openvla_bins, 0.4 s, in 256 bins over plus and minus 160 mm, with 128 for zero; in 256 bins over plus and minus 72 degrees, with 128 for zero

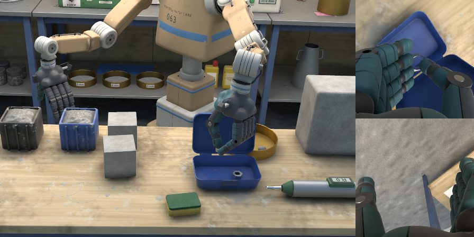R -555 -68 2044, -5 87 49, 73 36 -57, 156, tips 0 -96 181, 43 93 184, 14 93 184, -14 93 184, -43 93 184. L 148 77 1464, -21 90 37, -83 -37 43, 10, tips 0 22 180, 43 -13 183, 14 -13 183, -14 -13 183, -43 -13 183. Camera 1699, 5 -87 -49

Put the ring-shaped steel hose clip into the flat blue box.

128 128 128 128 128 128 255 128 128 128 128 128 128 128 128 128 128 128 128 128 128 128 106 172 147 132 113 123 0 128 128 128 128 128 128 128 128 128 128 128 128 128 128 128
